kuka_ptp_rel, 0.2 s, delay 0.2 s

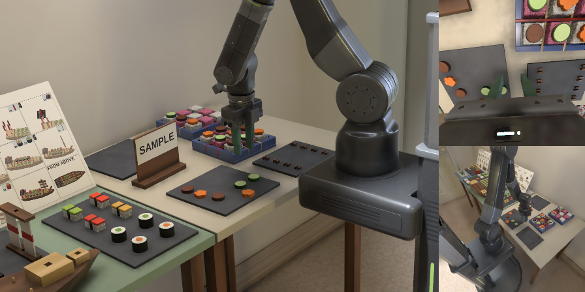R joints -17 38 116 -1 25 18, 406 38 71, 1 0 -100, -1 -100 0, 38. Torso joints 491. Base. Camera -763 1358 800, 64 -67 -38, -74 -67 -6

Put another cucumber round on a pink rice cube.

PTP_REL {A1 -3.13, A2 0.48, A3 2.02, A4 -0.55, A5 -2.10, A6 3.15}
